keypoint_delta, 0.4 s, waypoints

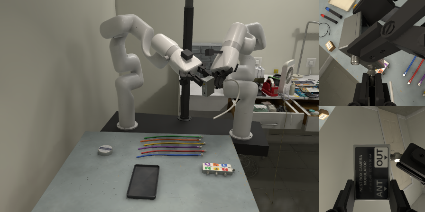R 167 294 999, 65 41 -64, 75 -22 62, 44. L 235 321 1026, -39 70 -60, -52 37 77, 8. Camera 665, 0 38 92, 100 0 0

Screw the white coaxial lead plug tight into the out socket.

R501499500505499506491503493 L509497487477504528495508508
